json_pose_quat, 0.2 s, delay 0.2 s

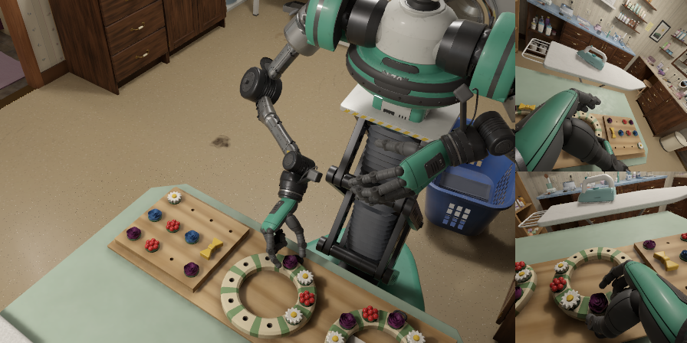R 481 -47 54, 33 60 -73, 88 -48 0, 31, tips 17 15 124, 16 78 125, 6 44 67, -10 40 59, -22 41 54. L 432 76 375, -2 -90 -44, -99 -3 12, 96, tips 15 12 123, 21 -106 124, 4 -106 125, -13 -107 122, -28 -104 102. Camera 1141 282 1021, -61 -39 -69, -54 84 1
{"right": {"position": [0.481, -0.047, 0.054], "rotation": [0.186, -0.801, -0.474, -0.316], "gripper": 0.031, "thumb": [0.017, 0.015, 0.124], "index": [0.016, 0.078, 0.125], "middle": [0.006, 0.044, 0.067], "ring": [-0.010, 0.040, 0.059], "little": [-0.022, 0.041, 0.054]}, "left": {"position": [0.432, 0.076, 0.375], "rotation": [0.404, 0.632, -0.565, 0.344], "gripper": 0.096, "thumb": [0.015, 0.012, 0.123], "index": [0.021, -0.106, 0.124], "middle": [0.004, -0.106, 0.125], "ring": [-0.013, -0.107, 0.122], "little": [-0.028, -0.104, 0.102]}}

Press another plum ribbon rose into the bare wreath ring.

{"right": {"position": [0.499, -0.099, 0.080], "rotation": [0.178, -0.809, -0.456, -0.324], "gripper": 0.033, "thumb": [0.015, 0.014, 0.124], "index": [0.015, 0.080, 0.125], "middle": [0.006, 0.044, 0.073], "ring": [-0.010, 0.040, 0.063], "little": [-0.021, 0.039, 0.059]}, "left": {"position": [0.432, 0.076, 0.374]}}
